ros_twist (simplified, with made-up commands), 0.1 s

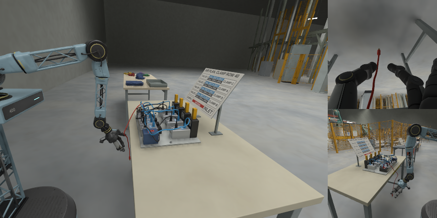R 639 219 628, 52 8 -85, -1 100 9, 27, tips 0 -26 176, 30 125 157, 0 24 178, -30 125 156. Base. Camera 681 -839 1309, 24 92 -32, 97 -23 5

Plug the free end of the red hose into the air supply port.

twist: {linear: {x: 0.000, y: 0.000, z: 0.000}, angular: {x: 0.00, y: 0.00, z: 0.00}}
gripper: {position: 0.026}
thumb: {thumb_x: 0.000, thumb_y: 0.000, thumb_z: 0.000}
index: {index_x: 0.000, index_y: 0.000, index_z: 0.000}
middle: {middle_x: 0.000, middle_y: 0.000, middle_z: 0.000}
ring: {ring_x: 0.000, ring_y: 0.000, ring_z: 0.000}
cmd_vel: {linear: {x: 0.000, y: 0.000}, angular: {z: 0.00}}
